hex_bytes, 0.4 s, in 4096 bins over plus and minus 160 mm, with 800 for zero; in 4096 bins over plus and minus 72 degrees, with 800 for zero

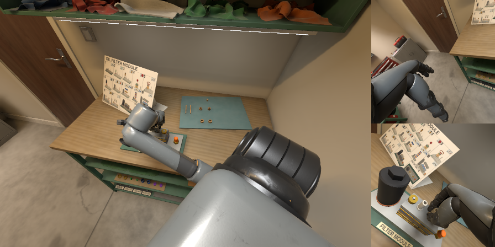R -136 495 416, 0 100 4, 10 -4 99, 4, tips 17 34 123, 24 52 125, 6 58 124, -14 43 57. L -548 369 47, 0 100 0, 74 0 -67, 96, tips 17 13 122, 29 -106 123, 6 -107 125, -18 -107 121. Base. Head -48 48. Camera 624, 0 74 67, 100 0 0

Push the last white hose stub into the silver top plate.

7ED813827800800800FFF80180E7FE800800800800800800800800800800800800800800800000800800800800800800800800800800800800800800800800800
